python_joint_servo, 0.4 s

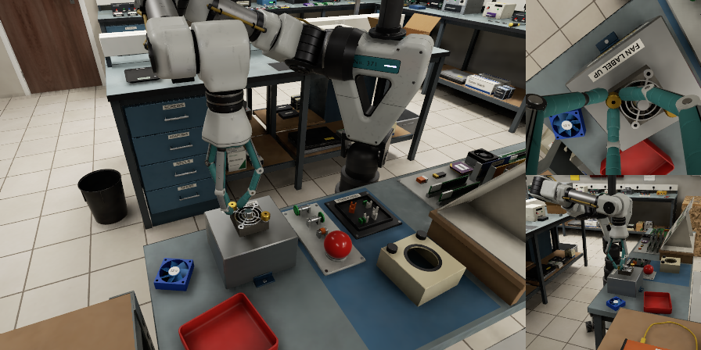R joints 129 38 -120 97 -66 79 152, 531 -128 124, 0 0 -100, 21 98 0, 15, tips 0 -14 200, 12 7 200, -12 7 200. Torso joints 275. Camera 924 178 531, -71 -42 -56, -51 86 0
arm.servo_j([2.246, 0.664, -2.100, 1.699, -1.153, 1.378, 2.654])
arm.gripper.move(0.015)
arm.move_thumb(0.000, -0.014, 0.200)
arm.move_index(0.012, 0.007, 0.200)
arm.move_middle(-0.012, 0.007, 0.200)
torso.move(0.275)

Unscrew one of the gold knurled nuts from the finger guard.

arm.servo_j([2.179, 0.686, -2.009, 1.692, -1.200, 1.430, 1.820])
arm.gripper.move(0.000)
arm.move_thumb(0.000, -0.002, 0.196)
arm.move_index(-0.002, -0.002, 0.194)
arm.move_middle(0.001, 0.000, 0.195)
